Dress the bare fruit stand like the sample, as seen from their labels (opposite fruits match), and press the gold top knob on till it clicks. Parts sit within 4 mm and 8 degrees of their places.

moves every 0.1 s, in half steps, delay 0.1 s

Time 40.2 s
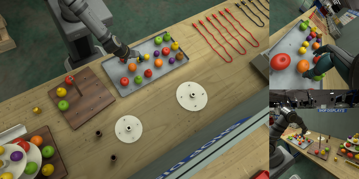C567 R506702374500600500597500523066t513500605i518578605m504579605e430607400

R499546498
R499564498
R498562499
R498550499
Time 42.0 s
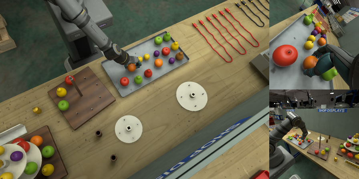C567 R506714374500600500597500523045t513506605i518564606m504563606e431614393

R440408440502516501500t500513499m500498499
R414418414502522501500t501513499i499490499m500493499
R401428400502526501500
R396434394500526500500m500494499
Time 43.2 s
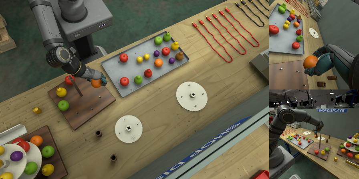C567 R463678330501600500599499485043t513509605i517564606m503565605e414605401

R393482391499528502500
R405530403499528502500
R421578420500528500500
R447620446500526500500
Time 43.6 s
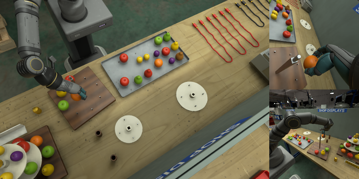C567 R445674312500600501595500469043t513509605i517564606m503565605e411614393

R471640469498526499500
R489634487498524501500
R499616498498520501500
R502576501
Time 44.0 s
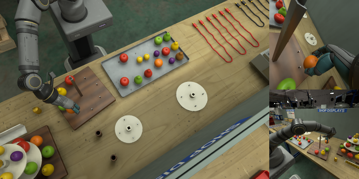C567 R438695305500600501589500455043t513509605i517564606m503565605e409624388

hold
hold
hold
hold
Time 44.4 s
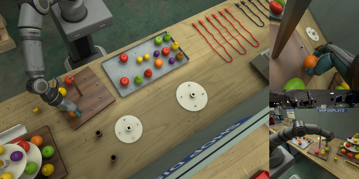C567 R438705305500600500587500451043t513509605i517564606m503565605e408626386

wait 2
R502504501508500494500
R502508499514500487500
R502516499514502487500
R502520499
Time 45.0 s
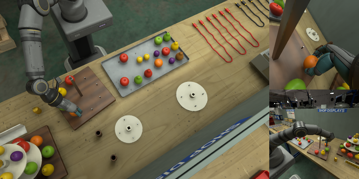C567 R439705305503600503587499451043t513509605i517564606m503565605e408628385

R502522501
R500520500
R500518500
R500514500
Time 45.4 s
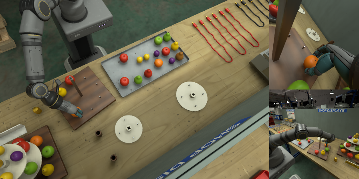C567 R439709305506600507587498450043t513510605i517564606m503565605e408632384

R500510500
hold
hold
hold
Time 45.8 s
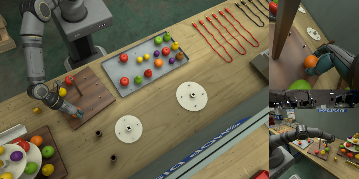C567 R439711305506600507587498450043t513510605i517564606m503565605e408633384

R499500502t501507500i500495500m500498500
Rt500501500i500499500m500499500
Rt500499500i500501500m500501500
R500500500t500498500i500501500m500501500
Rt500498500i500502500m500502500
R500494500t500497500i500503500m500503500
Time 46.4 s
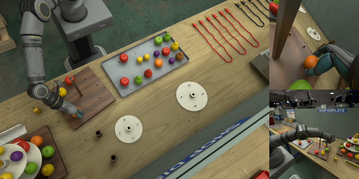C567 R439711305506600507587498450046t512508605i517566606m503567606e408633384

R499472498t500493500i500511500m500509500
R499440498500502500500t500492500i500512500m500510500
R502402501500514500500t500495500i500508500
R509374507498528501500
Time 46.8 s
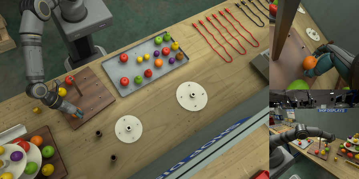C567 R439707305506600507586498450061t512502605i517576606m503575606e408631384

R525362522498540501500
R545368540497548503500
R572400563499552504500
R594436580499554504500
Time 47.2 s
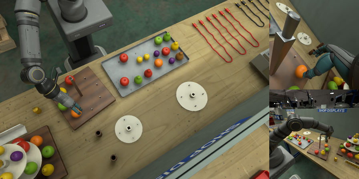C567 R442685307506600504575498434066t512500605i518579606m503578606e411613394

R608478590499554504500
R614510592499552504500
R610534589499552504500
R607546586501550504500
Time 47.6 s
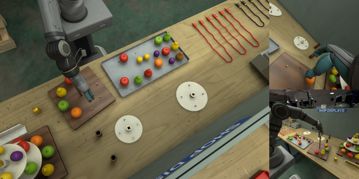C567 R459679321504600502551499414066t512500605i517579606m503578606e423598410

R604550581499548502500e609496555
R603550578499548502500e613508556
R601554576499548502500e621522558
R605556577499550504500e629538567
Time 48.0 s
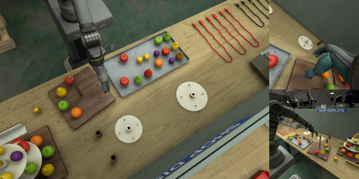C567 R476687335503600501524500403066t512500605i517579606m503578606e441596419

R599558571499548504500e623552565
R581560560499544504500
R555552542499534504500
R529534523
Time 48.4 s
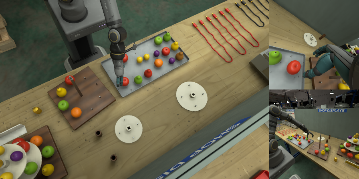C567 R492697347501600500497500400066t512500605i517579606m503578606e461603430

hold
hold
hold
hold
